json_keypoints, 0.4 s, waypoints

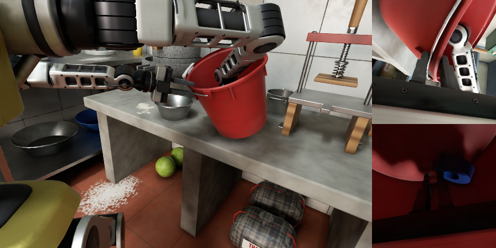R 333 -586 49, -18 -28 -94, -48 -82 33, 13. L 332 -396 208, 9 -98 -19, -1 -19 98, 21. Camera -351 -269 395, 90 -16 -42, -16 -99 3
{"right": {"points": [355.1, -552.4, 162.7, 341.4, -572.0, 43.9, 325.6, -599.0, 54.8]}, "left": {"points": [320.5, -278.7, 230.4, 331.7, -399.9, 227.8, 332.0, -392.1, 187.8]}}

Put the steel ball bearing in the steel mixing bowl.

{"right": {"points": [360.4, -548.4, 157.6, 348.2, -566.2, 38.5, 331.5, -592.6, 48.6]}, "left": {"points": [321.8, -278.3, 229.5, 332.9, -399.3, 225.8, 333.0, -391.8, 187.6]}}
